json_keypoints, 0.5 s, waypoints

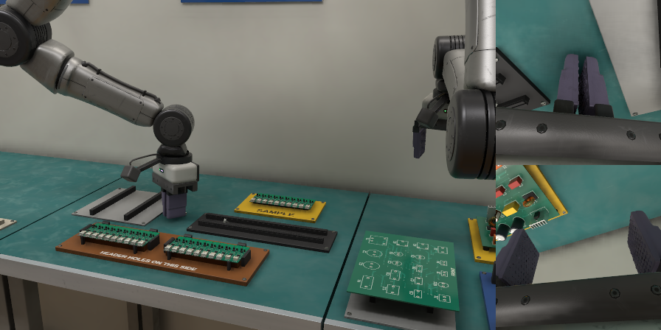R 215 -238 953, 13 -4 -99, 26 97 0, 94. L 110 265 816, -4 3 -100, 60 80 0, 6. Base. Camera -724 -172 1186, 91 31 -28, 32 -95 0
{"right": {"points": [199.6, -233.9, 1071.5, 199.8, -293.4, 952.7, 229.5, -183.3, 952.3]}, "left": {"points": [114.5, 262.0, 935.8, 117.8, 275.7, 816.0, 102.4, 255.1, 815.9]}, "base": [0.0, 0.0, 0.000]}

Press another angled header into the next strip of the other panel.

{"right": {"points": [199.8, -234.4, 1072.6, 200.2, -293.7, 953.7, 229.7, -183.6, 953.6]}, "left": {"points": [112.7, 261.7, 933.7, 119.6, 282.5, 814.1, 95.5, 250.8, 813.8]}}
